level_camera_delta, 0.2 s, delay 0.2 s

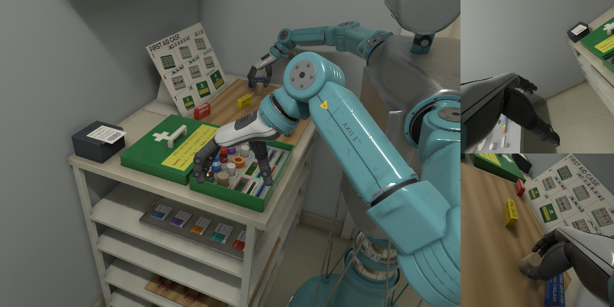R 159 623 1504, 0 100 0, -99 0 -11, 36, tips 15 23 125, 23 75 126, 3 74 126. L 25 387 513, 0 100 0, 99 0 -11, 96, tips 15 12 123, 21 -106 124, 4 -106 125. Base. Camera 680, 2 55 83, 100 -4 0

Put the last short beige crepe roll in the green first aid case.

R500500500500500500477t501515498i500490499m500492499 L500500500 B500500500
